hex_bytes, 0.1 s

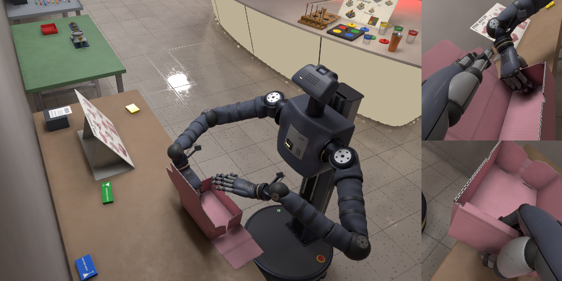R -31 1228 1101, 14 99 8, 56 -1 -83, 7, tips 16 38 123, 21 60 125, 4 60 123, -12 65 121, -27 61 109. L 117 1084 961, -39 90 21, 79 44 -42, 30, tips 57 -103 75, 26 -143 97, 4 -153 102, -18 -145 97, -40 -123 85. Base. Camera 2045, 2 64 77, 100 -3 0

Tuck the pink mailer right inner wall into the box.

800800800800800800F5D8008008008008008008008008008008008008008008008008008008008008003BE7EB9B48C87E583782480084F81581383982081D7F77F8800800800
